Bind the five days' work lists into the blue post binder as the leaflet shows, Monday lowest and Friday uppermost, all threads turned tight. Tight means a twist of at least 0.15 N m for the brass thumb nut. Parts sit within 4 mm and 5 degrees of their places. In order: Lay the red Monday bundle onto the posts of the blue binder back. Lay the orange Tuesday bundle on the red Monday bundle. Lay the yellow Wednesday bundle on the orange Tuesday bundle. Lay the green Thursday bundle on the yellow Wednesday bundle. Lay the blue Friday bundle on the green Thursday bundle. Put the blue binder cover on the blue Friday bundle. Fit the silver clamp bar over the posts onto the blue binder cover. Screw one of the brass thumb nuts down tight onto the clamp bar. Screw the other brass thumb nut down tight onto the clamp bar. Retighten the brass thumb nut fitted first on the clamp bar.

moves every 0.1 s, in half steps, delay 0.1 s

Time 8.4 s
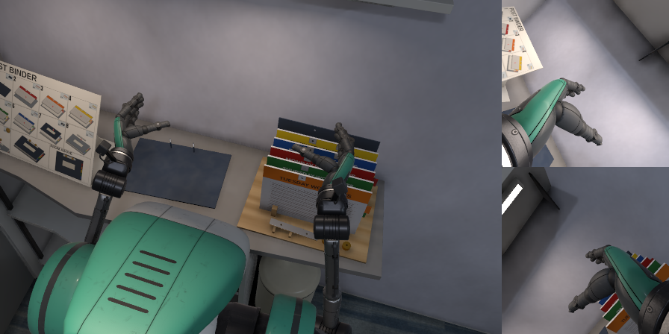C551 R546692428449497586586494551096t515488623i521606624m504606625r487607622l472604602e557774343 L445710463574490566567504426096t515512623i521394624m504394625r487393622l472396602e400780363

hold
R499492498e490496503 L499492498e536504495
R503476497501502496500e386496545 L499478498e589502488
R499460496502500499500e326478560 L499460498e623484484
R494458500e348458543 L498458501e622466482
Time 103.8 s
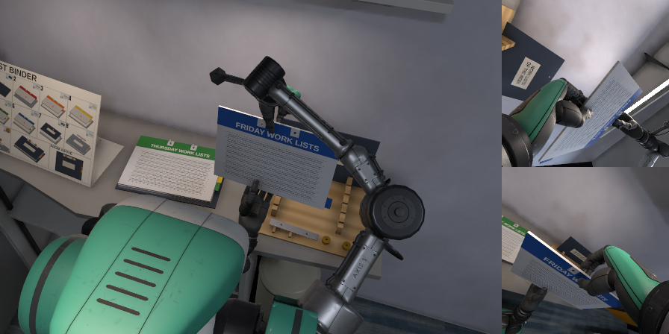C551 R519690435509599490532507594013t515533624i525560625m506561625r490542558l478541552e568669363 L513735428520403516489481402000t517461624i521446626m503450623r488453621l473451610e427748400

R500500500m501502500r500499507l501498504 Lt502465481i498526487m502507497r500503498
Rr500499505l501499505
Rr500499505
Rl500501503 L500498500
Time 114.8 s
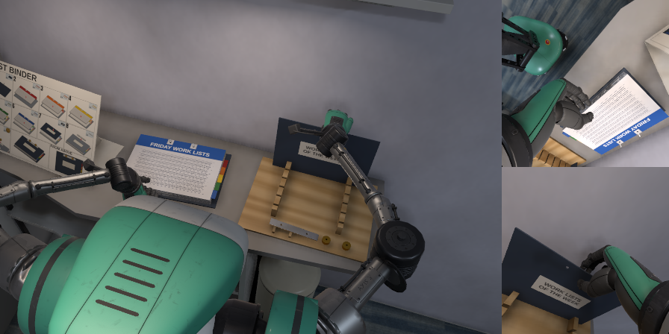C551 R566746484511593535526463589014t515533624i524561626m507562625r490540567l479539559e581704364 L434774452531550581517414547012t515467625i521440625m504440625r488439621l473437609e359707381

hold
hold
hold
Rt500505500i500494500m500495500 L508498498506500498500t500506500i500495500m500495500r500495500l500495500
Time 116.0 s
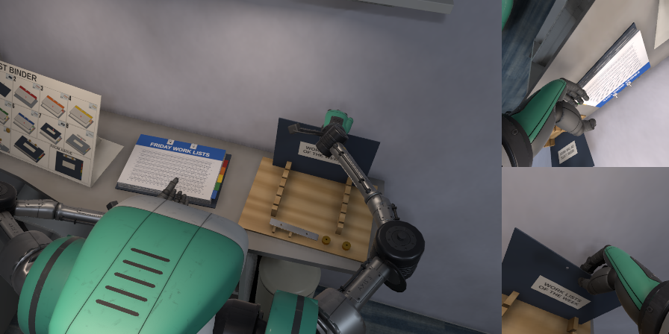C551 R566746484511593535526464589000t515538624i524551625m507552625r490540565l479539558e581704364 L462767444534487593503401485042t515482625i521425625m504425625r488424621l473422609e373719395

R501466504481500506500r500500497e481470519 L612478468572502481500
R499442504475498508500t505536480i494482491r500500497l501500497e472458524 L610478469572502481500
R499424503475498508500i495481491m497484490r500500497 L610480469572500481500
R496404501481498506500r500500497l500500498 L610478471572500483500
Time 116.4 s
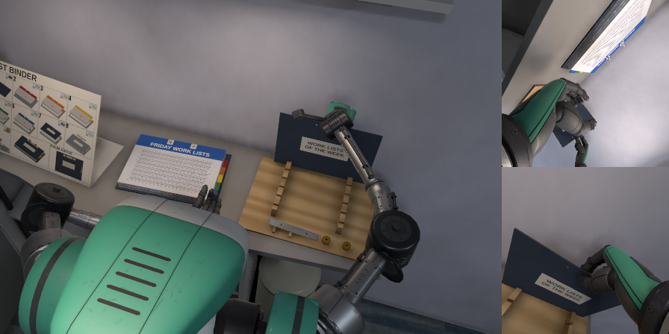C551 R566737485506598520527479594000t515540624i523552625m507552624r490540561l479539555e576697368 L484760437531441575491420440042t515482625i521425625m504425625r488424621l473422609e398735403

R492396501489500504500r500500497l500500498 L611478473572500483500e644552502
R483392499 L609476473572502483500e637546488
R468394498m498485491r500501498l500501498 L605474475568502484500e622552467
R446404494 L590478479557500488500e597552454
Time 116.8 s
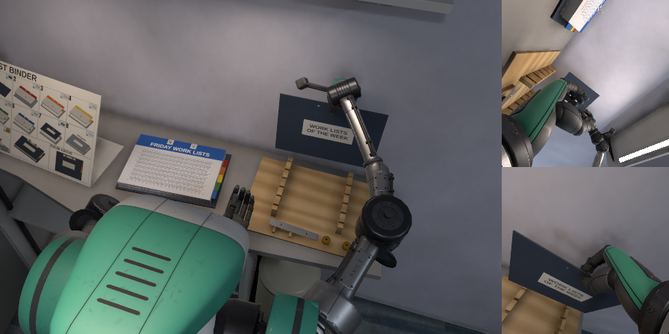C551 R564719485504599515527484595000t515540624i523551625m507552624r490540559l479539553e571691371 L503755431523412541484455412042t515482625i521425625m504425625r488424621l473422609e419743403

R427414490 L571482486546500492500e576542455
R416430473496500499500r500501499l500501499 L543488490530500495500e548526468
R414442454493500498500 L524494496514500498500e526516481
R420454429489502499500 L508498499504500501500
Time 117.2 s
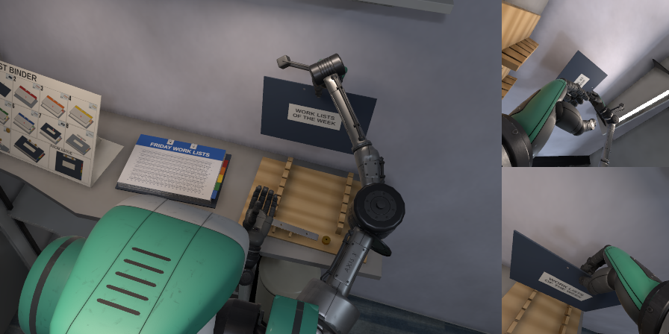C551 R547702480505599513527486595000t514540624i523551625m504552624r490541557l478541551e566681372 L516751427516402514481483403042t515482625i521425625m504425625r488424621l473422609e436752394

R427464410487502498500r499501499l500501500
R433470397483504499500e516466472
R434474393482504497500e510464474
R436474392480504498500e507466475
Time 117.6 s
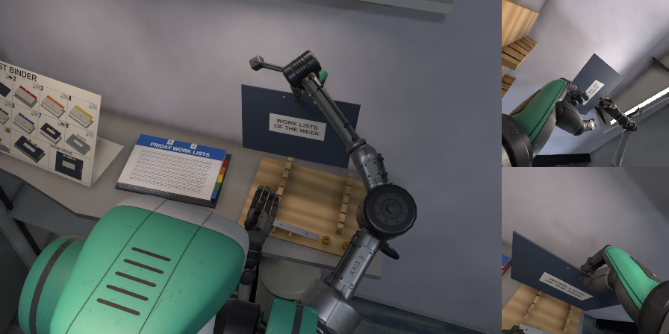C551 R534696460507600504530494595000t514540624i523551625m504552624r490542556l478542551e569674366 L517751427517402513481484403042t515482625i521425625m504425625r488424621l473422609e436753394

R436476392480502498500e502470480
R441476401482502497500e497472484
R447478414485502499500e493476490 L500500500
R463486436487502498500
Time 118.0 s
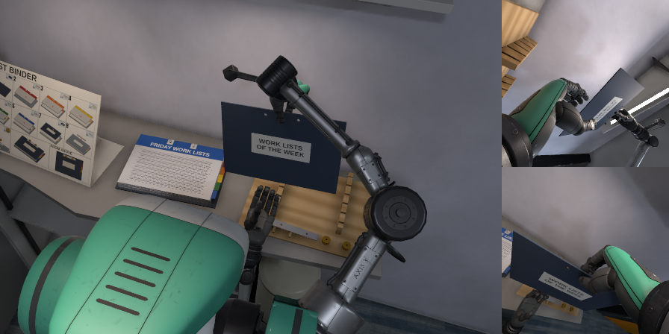C551 R522691440509599494531503595000t514540624i523551625m504552624r490542556l478542551e569669363 L516751427517402513481483403042t515482625i521425625m504425625r488424621l473422609e436753394

R476490459
R488496481
R496496493496500501500
hold
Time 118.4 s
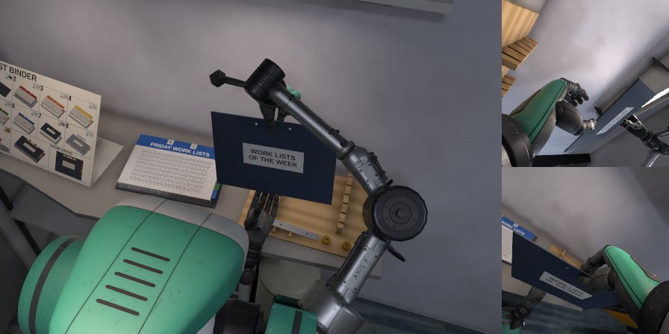C551 R519690434509599490532506595000t514540624i523551625m504552624r490542556l478542551e568667362 L516751427517402513481483403042t515482625i521425625m504425625r488424621l473422609e436753394

hold
R500500500
L499488496497500499500t500493500i500505500m500505500r500505500l499505500
L496468489492498501500e473506502
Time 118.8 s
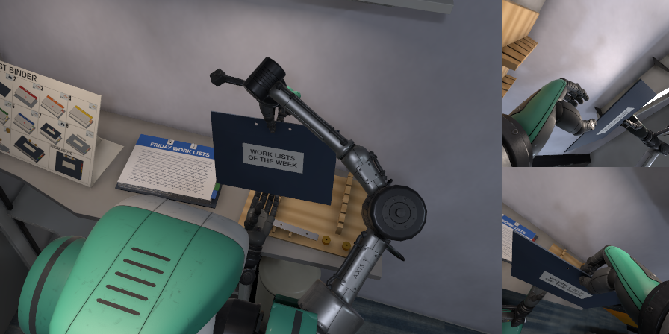C551 R519690434509599489532507595000t514540624i523551625m504552624r490542556l478542551e568668362 L516751427517402514481483403039t515480625i521426625m504426625r488425622l473423609e436752394

L493446485489498499500t500494500i500505500m500505500r500505500l500505500e462504506
L491438490491498499500t500495500i500505500m500505500r500505500l500506500
L493442498496500499500t500496500i500505500m500504500r500505500
L497456503t500495500i500505500m500505500r500505500l500505500
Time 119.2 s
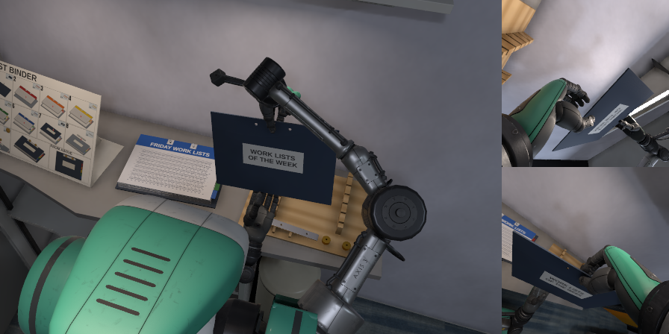C551 R519690434509599489532507595000t514540624i523551625m504552624r490542556l478542551e568668362 L515740426516403520482477404025t515472625i521433625m504433625r488433622l472431609e430752396

L499472504t500495500i500505500m500505500r500505500l500505500
Lt500496500i500505500m500505500r500505500l500505500
Lt500495500i500505500m500505500r500505500l500505500
Rt505536480m500486492r500501499 Lt500495500i500506500m500505500r500505500l500505500
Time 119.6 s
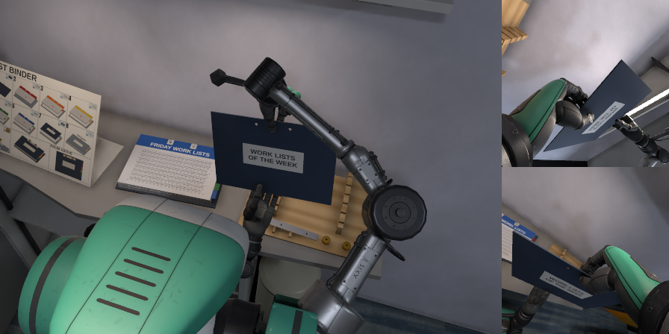C551 R519690434509599489532507595000t514540624i523551625m504552624r490542556l478542551e568668362 L515736426517404520482477404013t515467625i521439626m504439625r488439622l472437609e429751397

Lt500495500i500506500m500505500r500505500l500505500
Lt500495500i500506500m500505500r500505500l500505500
Lt500495500i500506500m500505500r500505500l500505500
Lt500495500i500505500m500505500r500505500l500505500
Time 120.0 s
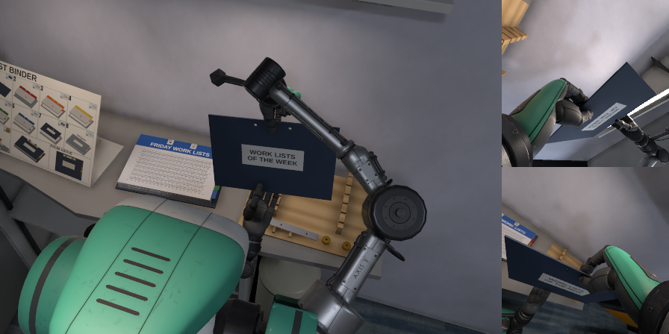C551 R519690434509599489532507595000t514540624i523550625m508552624r490543556l478542551e568668362 L515737426517403520482477404001t515462625i521445626m504445625r488445622l472443609e429751397

Lt500498499i500503499m501500500r500505500l500505500
Lt501483493i499509496m501502498r500505500l500505500
Lt503469485i498516492m501506496r500504498
Lt505461478i498521489m500509495r501506497
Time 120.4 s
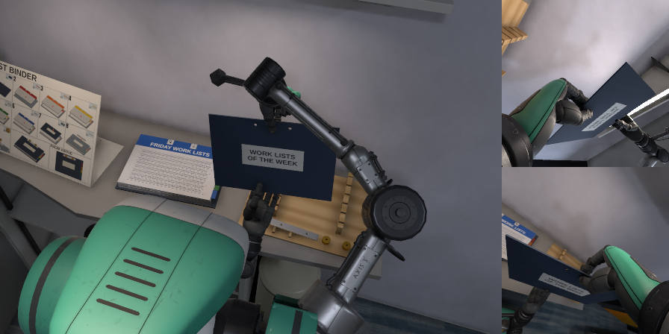C551 R519690434509599489532507595000t514539624i523550625m508552624r490543556l478542551e568668362 L515737426517403520482477404000t515460624i520447626m505447624r487449622l472449609e429751397

Lr501506497
Lt505464479i500522489
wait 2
Rt502520492i498491496m498493497 Lt505465480
Rt499500500i500499500m500499500
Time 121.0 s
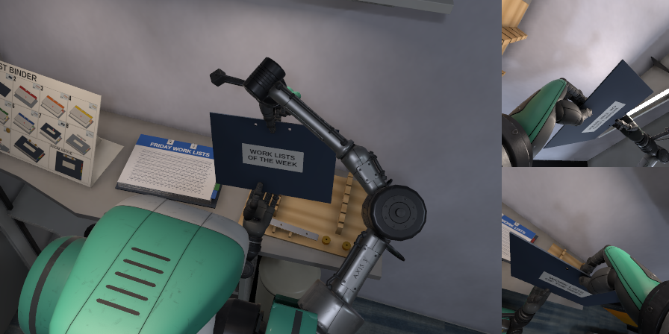C551 R519690434509599489532507595000t514539624i523551625m508552624r490543556l478542551e568668362 L515737426517403520482477404000t515458624i520446626m504447624r487449622l472449609e429751397

Rt500499500i500501500m500501500
Rt500499500i500501500m500502500
Rt500500499i500502499m500503499
Rt500499499i500502499
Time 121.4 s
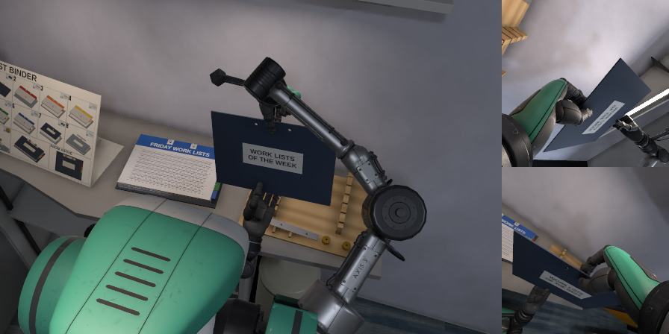C551 R519690434509599489532507595002t514536624i523553626m508554624r490543556l478542551e568668362 L515737426517403520482477404000t516458624i520446626m504447624r487450621l472449609e429751397

R500500500t501492499i501511499m500508500r500499504l501498502
Rt501492500i500511500m499508501l501498503
Rt501496501i500508501r500497504l500498505
Ri500502501m499503501r500499505l500499504
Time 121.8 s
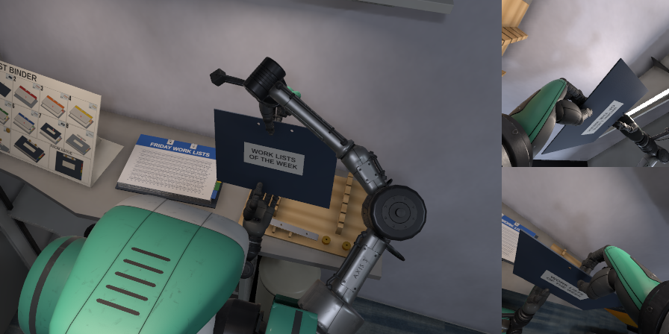C551 R519690435509599489532507595018t515529624i523564625m507562625r490541560l479539554e568668362 L515737426517404520482477404000t516458624i520446626m504448624r487451621l472449609e429751397

Rr500499505
Rr500500504l501500502
R500496500m499500500l501500502 L497500499
R498490501 L497506499
